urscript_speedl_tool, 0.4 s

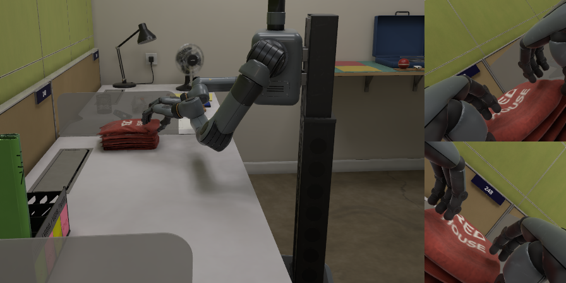R -247 512 2056, -57 82 0, -82 -57 -1, 44, tips 17 17 124, 26 77 125, 6 77 124, -15 77 121. L -246 511 1935, -50 82 29, 78 57 -27, 44, tips 17 -17 124, 26 -77 125, 6 -77 124, -15 -77 121. Base. Camera 1364, 0 29 96, 100 0 0

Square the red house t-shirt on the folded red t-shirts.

speedl(in_tool([0.000, -0.013, -0.022, 0.00, 0.00, 0.00]), a=5) # right
rq_move(125) # right
set_thumb([0.000, -0.004, 0.000]) # right
set_index([-0.001, 0.005, 0.000]) # right
set_middle([0.000, 0.005, 0.000]) # right
set_ring([0.001, 0.005, 0.000]) # right
speedl(in_tool([0.010, 0.012, -0.020, 0.00, 0.00, 0.00]), a=5) # left
rq_move(124) # left
set_thumb([0.000, 0.005, 0.000]) # left
set_index([-0.001, -0.006, 0.000]) # left
set_middle([0.000, -0.006, 0.000]) # left
set_ring([0.001, -0.007, 0.000]) # left
set_base([0.000, 0.000, 0.000])
